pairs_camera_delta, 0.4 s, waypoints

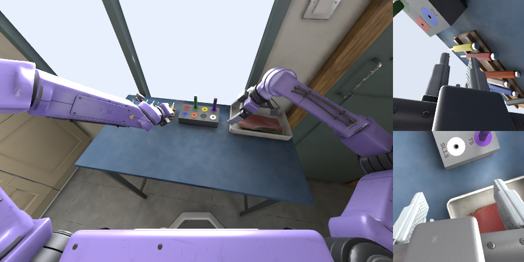R 163 -79 580, -44 35 83, 32 -80 51, 93. L -133 -81 609, 12 -18 98, -83 51 20, 26. Base. Head 0 52. Camera 518, 0 -62 -79

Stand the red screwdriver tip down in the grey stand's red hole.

R: position x=+0 y=+0 z=+0 | L: position x=-34 y=-1 z=+25 rotation rx=+5.8 ry=-5.5 rz=+27.3 grip=-3 | base forward=+0 left=+0 turn_left=+0.0 | head pan=-0.2 tilt=+0.1
